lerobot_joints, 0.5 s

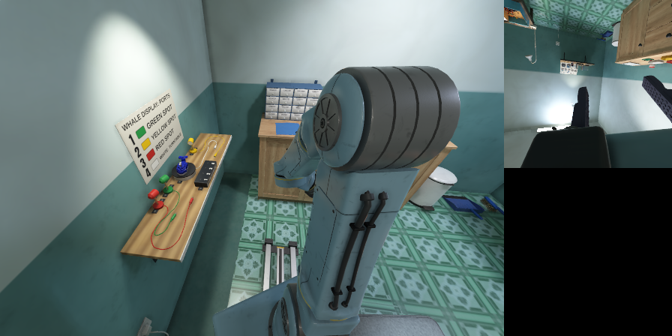R joints 19 6 3 141 -95 73 -76, 299 -244 272, -19 -83 -53, 96 -5 -27, 72. Torso joints 515. Base. Head -21 40. Camera 19 153 712, 71 -28 -65, -37 -93 0
{"j1.pos": 19.5, "j2.pos": 6.2, "j3.pos": 2.8, "j4.pos": 141.4, "j5.pos": -95.1, "j6.pos": 72.8, "j7.pos": -76.0, "grip.pos": 100, "t1.pos": 515.0, "forward.pos": 0.0, "left.pos": 0.0, "turn_left.pos": 0.0, "pan.pos": -21.5, "tilt.pos": 40.2}

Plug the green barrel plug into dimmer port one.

{"j1.pos": 19.4, "j2.pos": 5.9, "j3.pos": 2.9, "j4.pos": 141.6, "j5.pos": -95.0, "j6.pos": 72.9, "j7.pos": -76.0, "grip.pos": 100, "t1.pos": 515.0, "forward.pos": 71.8, "left.pos": -39.9, "turn_left.pos": -0.1, "pan.pos": -21.5, "tilt.pos": 40.2}
